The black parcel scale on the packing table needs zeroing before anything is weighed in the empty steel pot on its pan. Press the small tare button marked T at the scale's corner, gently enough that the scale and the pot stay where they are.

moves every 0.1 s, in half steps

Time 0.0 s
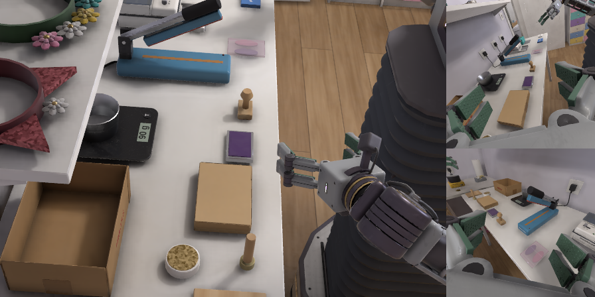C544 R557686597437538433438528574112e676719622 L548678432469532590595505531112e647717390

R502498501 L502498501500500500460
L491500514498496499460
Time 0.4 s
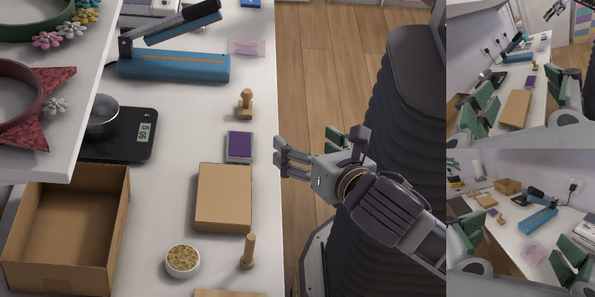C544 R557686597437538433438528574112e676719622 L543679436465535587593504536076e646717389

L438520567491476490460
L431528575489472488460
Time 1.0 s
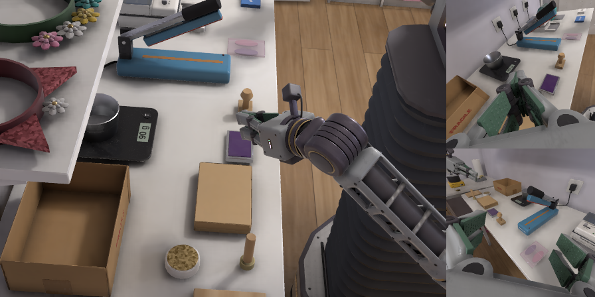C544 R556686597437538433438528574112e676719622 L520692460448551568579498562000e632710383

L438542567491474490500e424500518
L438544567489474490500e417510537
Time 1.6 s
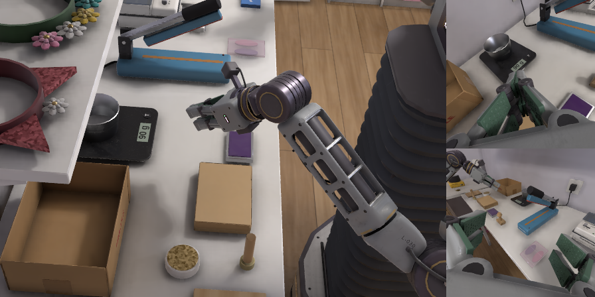C544 R556686597437538433438528574112e676719622 L498708483439566543557498582000e605715399

L452534553490478492500
L468522536495484496500
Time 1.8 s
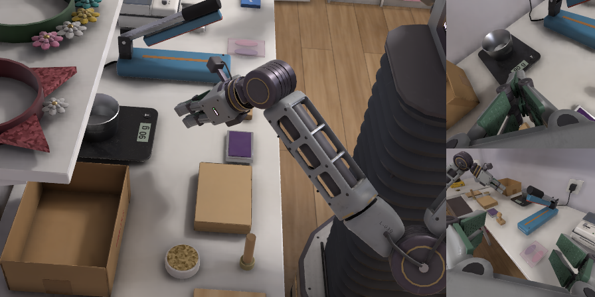C544 R556686598437538432438528574112e676719622 L494711487438569538552500586000e598716406

L488508517499492497500
L499500502
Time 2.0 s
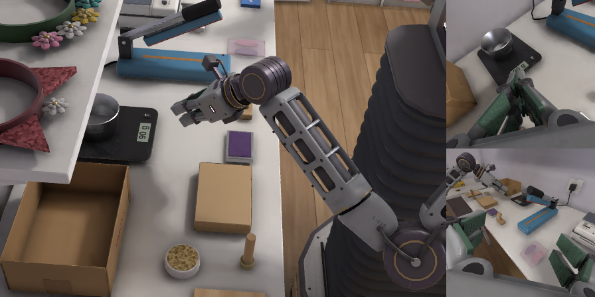C544 R556686598437538432438528574112e676719622 L492712490438570535549500587000e596716410

hold
hold
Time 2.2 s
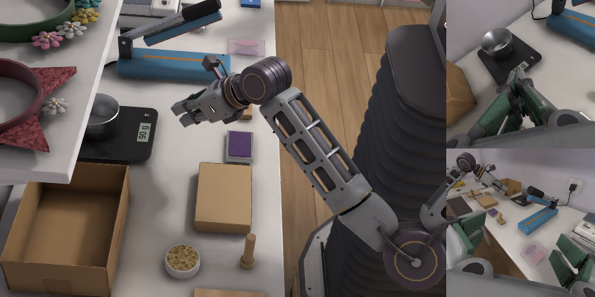C544 R557686598437538432438528574112e676719622 L492712490438570535549500587000e596716410

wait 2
L503494497
hold
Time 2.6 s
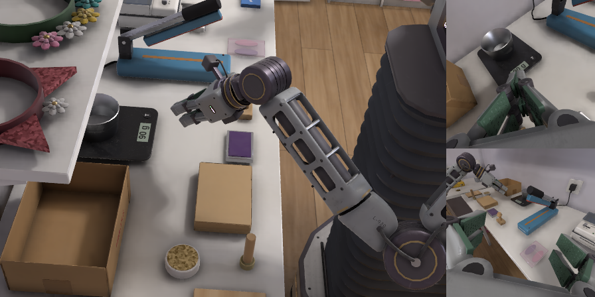C544 R556686598437538432438528574112e676719622 L493712490438570535549500587000e596716409

hold
hold
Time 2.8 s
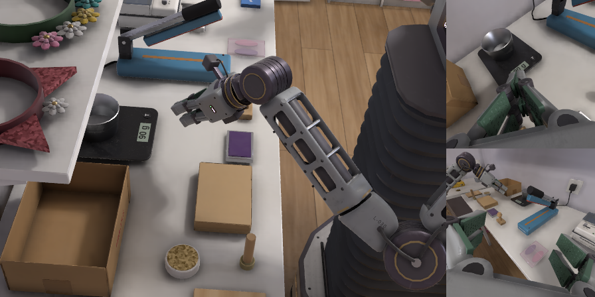C544 R557686598437538432438528574112e676719622 L493712489438570535549500587000e596716409

L483506519
L459514543
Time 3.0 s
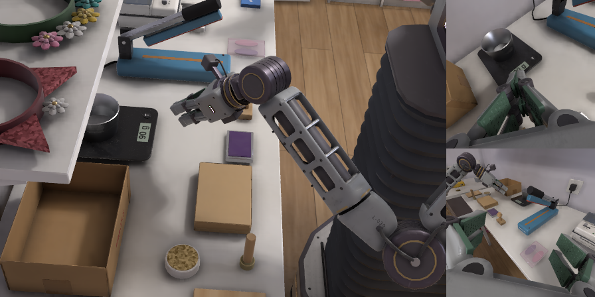C544 R557686597437538432438528574112e676719622 L491713491438570535549500587000e595716411

L445520559
L438522567
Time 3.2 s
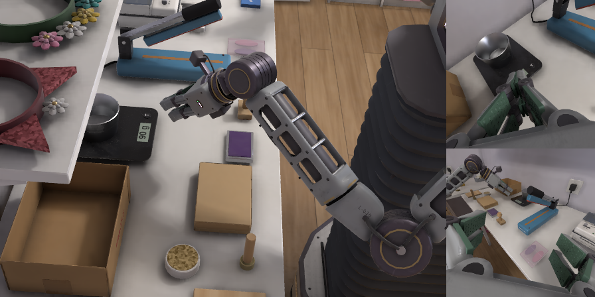C544 R556686597437538433438528574112e676719622 L485715498438570535549500587000e590716417

L438526569
L441530566
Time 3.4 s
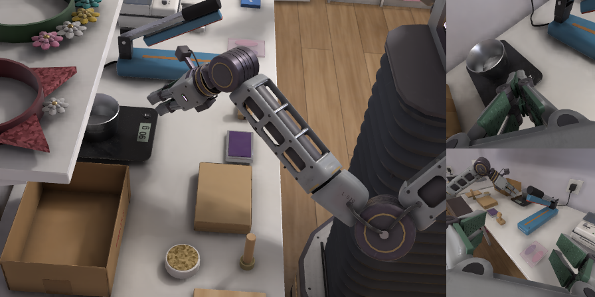C544 R556686598437538432438528574112e676719622 L478719505438570535549500587000e585714425

L454534552
L468534536
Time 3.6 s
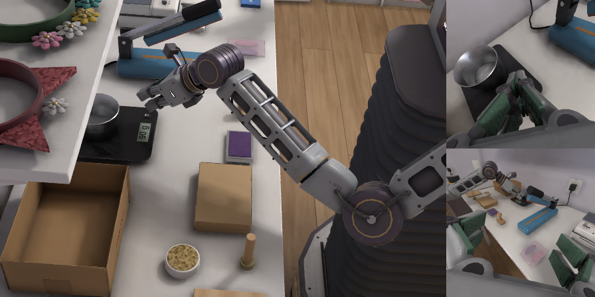C544 R556686598437538432438528574112e676719622 L473722511438570535549500587000e582713431

L483530519e490494516
R503496497 L493526508e491490497
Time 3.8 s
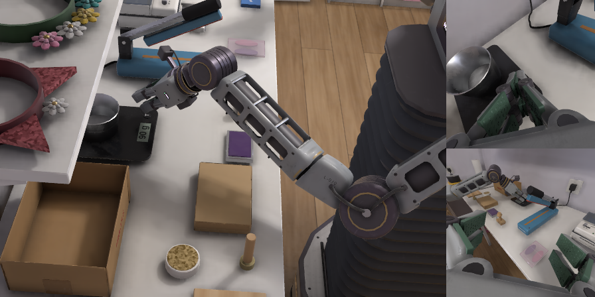C544 R556686598437538432438528574112e676719622 L470726514438570535549500587000e581712433

L498522499e496494492
L501518498
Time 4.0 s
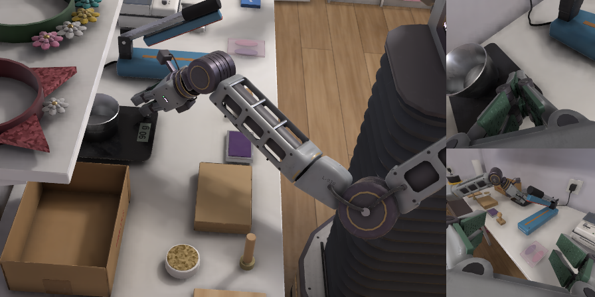C544 R557686598437538432438528574112e676719622 L469729515438570535548500587000e581712432

L503518499
L503518499
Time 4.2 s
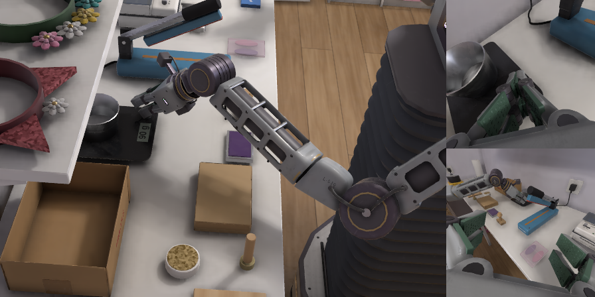C544 R557686597437538432438528574112e676719622 L469730515437570535548500587000e581712431

L503518499
hold
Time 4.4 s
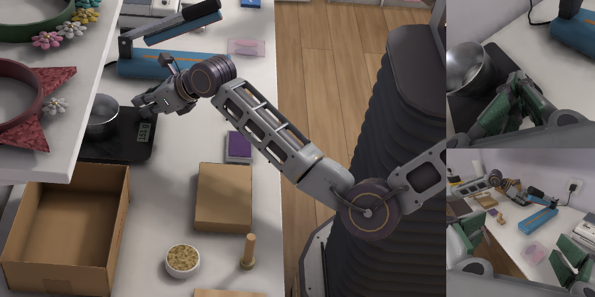C544 R557686598437538432438528574112e676719622 L469730515437569535548500587000e581712431

L501520498
hold
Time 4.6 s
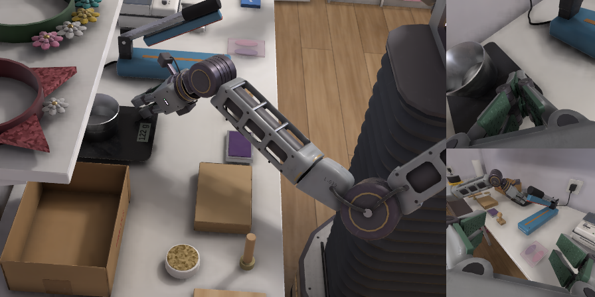C544 R557686598437538432438528574112e676719622 L469730515437569535548500587000e581712431

L501516498
L501502498
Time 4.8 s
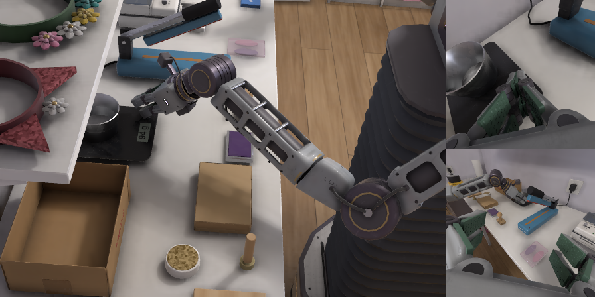C544 R557686598437538432438528574112e676719622 L469730515437569535548500587000e581712431

L503486497499500497540
L510466489500500500540
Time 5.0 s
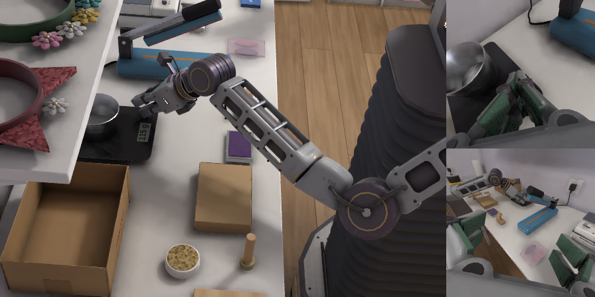C544 R556686598437538432438528574112e676719622 L469730515438570535549500587003e580712431

L521448476500500500540
L537440460500500500540
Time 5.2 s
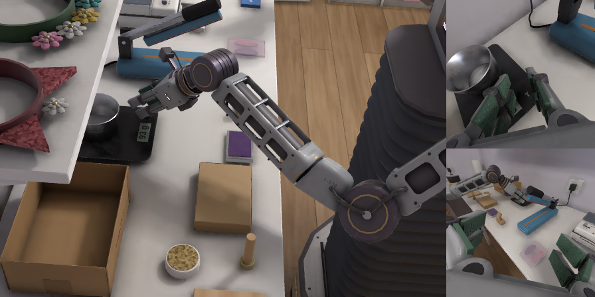C544 R556686598437538432438528573112e676719622 L471725512438570535548500587041e581711429

L548440449500500500540
L555448441500500500540
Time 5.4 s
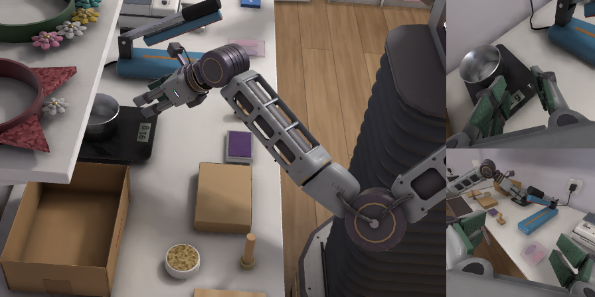C544 R557686597437538432438528573112e676719622 L476718507437570535548500588053e583711423

L555456439500500500540
L546466448500500500540
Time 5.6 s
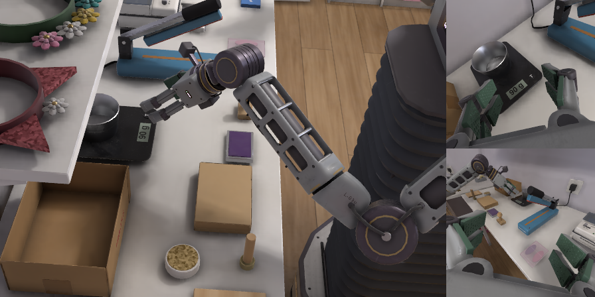C544 R557686597437538432438528573112e676719622 L482713500437570535548500588090e586711416

L535476461500500500522
L521486478
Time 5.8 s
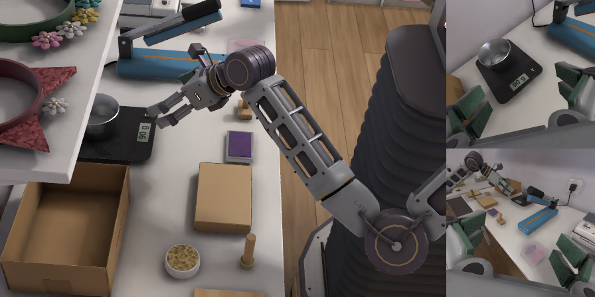C544 R557686597437538432438528574112e676719622 L486711496437569535548500588112e588711412

hold
hold
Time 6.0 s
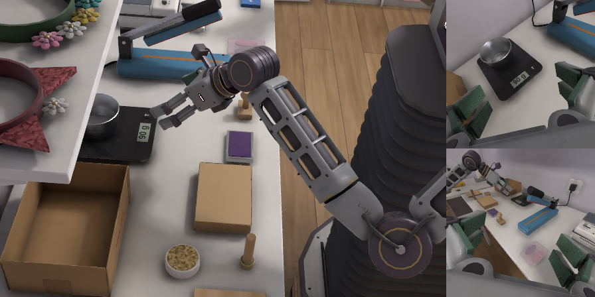C544 R557686597437538432438528574112e676719622 L487710495437569535548500588112e589711411

hold
hold
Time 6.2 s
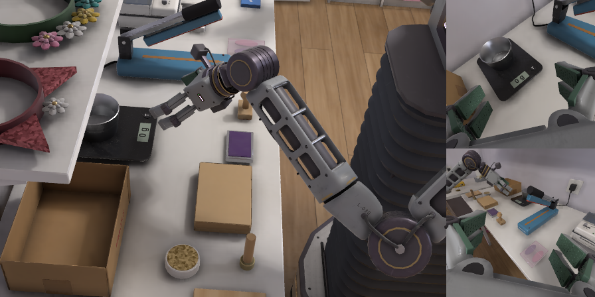C544 R556686598437538432438528574112e676719622 L487710495437570534548500588112e589711411

hold
hold
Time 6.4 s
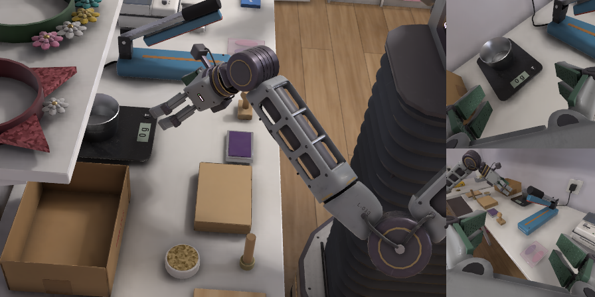C544 R557686598437538432438528574112e676719622 L487710495437570534548500588112e589711411

hold
hold
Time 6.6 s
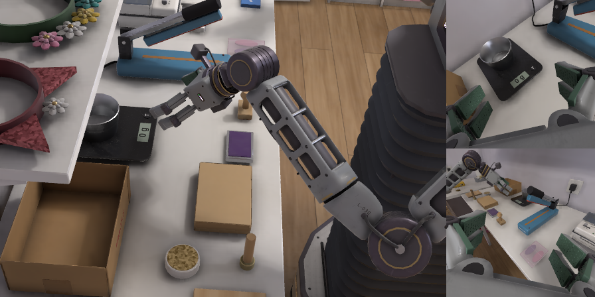C544 R557686598437538432438528574112e676719622 L487710495437570534548500588112e589711411

hold
hold
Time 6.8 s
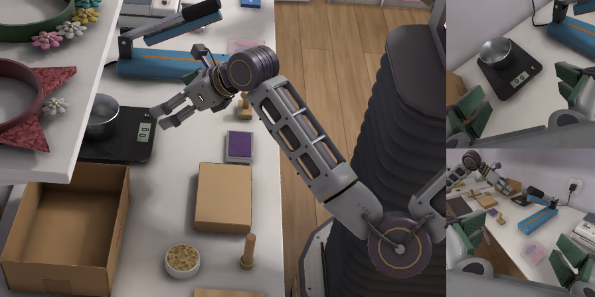C544 R557686598437538432438528574112e676719622 L487710495437570534548500588112e589711411

done
